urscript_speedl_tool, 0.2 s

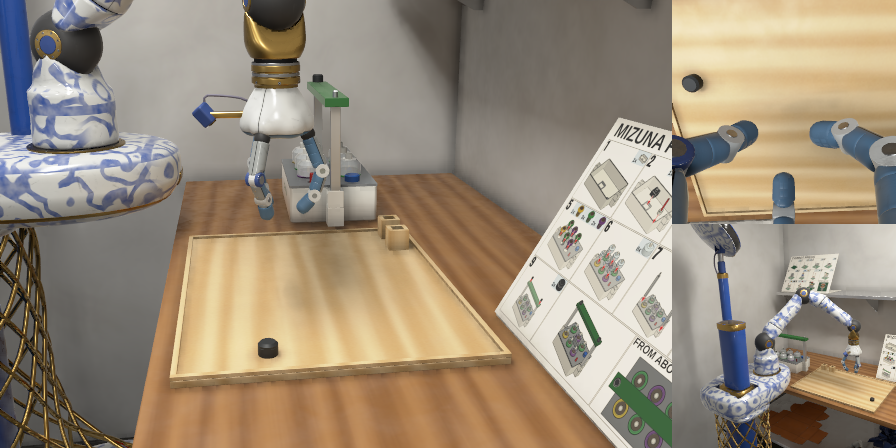R -73 235 909, 0 100 1, 41 -1 91, 44, tips 0 -30 147, 26 15 146, -26 15 147. Base. Camera 394, 0 28 96, 100 0 0

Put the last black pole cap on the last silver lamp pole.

speedl(in_tool([-0.078, -0.201, 0.107, 0.00, 0.00, 0.00]), a=5)
rq_move(175)
set_thumb([0.000, 0.000, 0.000])
set_index([0.000, 0.000, 0.000])
set_middle([0.000, 0.000, 0.000])
set_base([0.000, 0.000, 0.00])
